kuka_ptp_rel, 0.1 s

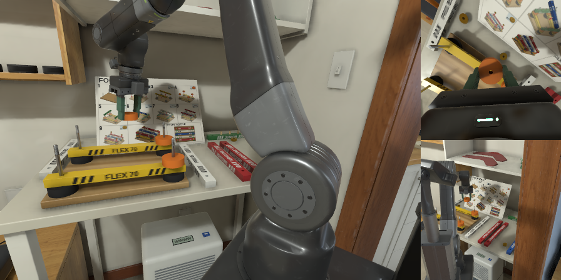R joints 0 31 76 1 63 -6, 606 -64 153, 17 1 -99, 9 -100 0, 49. Torso joints 431. Base. Camera 12 324 286, 54 -79 -30, -82 -58 4

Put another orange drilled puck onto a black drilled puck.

PTP_REL {A1 -2.49, A2 0.89, A3 -1.91, A4 -0.75, A5 1.31, A6 2.04}
GRIP(39.4)
